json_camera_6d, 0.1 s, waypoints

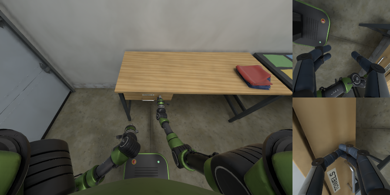R 132 5 1007, 0 -41 91, -3 91 41, 0, tips 0 -2 143, 12 3 146, -12 3 146. L -89 256 674, 0 43 90, -21 -88 42, 51, tips 0 35 146, 12 -33 147, -12 -33 147. Base. Head 0 54. Camera 1534, 0 -58 -81
{"right": {"position": [0.132, 0.005, 1.007], "rotation": [0.999, 0.027, 0.018, -0.032, 0.910, 0.412], "gripper": 0.000, "thumb": [0.000, -0.002, 0.143], "index": [0.012, 0.003, 0.146], "middle": [-0.012, 0.003, 0.146]}, "left": {"position": [-0.089, 0.256, 0.674], "rotation": [-0.977, 0.194, -0.089, -0.213, -0.882, 0.420], "gripper": 0.051, "thumb": [0.000, 0.035, 0.146], "index": [0.012, -0.033, 0.147], "middle": [-0.012, -0.033, 0.147]}, "base": [0.000, 0.000, 0.000], "head": [0.001, 0.950]}

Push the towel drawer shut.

{"right": {"position": [0.132, 0.003, 1.009], "rotation": [0.999, 0.033, 0.019, -0.038, 0.912, 0.408], "gripper": 0.000, "thumb": [0.000, -0.001, 0.143], "index": [0.012, -0.002, 0.145], "middle": [-0.012, -0.003, 0.145]}, "left": {"position": [-0.089, 0.257, 0.673], "rotation": [-0.977, 0.194, -0.089, -0.213, -0.882, 0.420], "gripper": 0.051, "thumb": [0.000, 0.034, 0.146], "index": [0.012, -0.033, 0.147], "middle": [-0.012, -0.033, 0.146]}, "base": [-0.001, 0.000, 0.000], "head": [-0.002, 0.950]}
